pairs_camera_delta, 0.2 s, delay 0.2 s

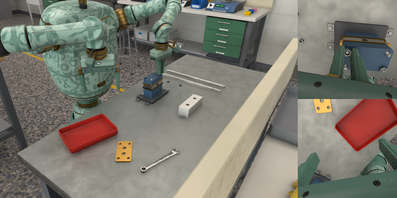R -174 -41 876, 1 86 51, -99 9 -14, 110. L 58 -139 1203, 0 86 51, -70 36 -61, 12. Base. Camera 629, 0 -86 -51

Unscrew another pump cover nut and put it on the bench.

R: position x=+1 y=+0 z=+0 | L: position x=+1 y=-1 z=+0 rotation rx=+0.2 ry=-47.7 rz=-28.9 grip=-12 | base forward=+0 left=+0 turn_left=+0.0
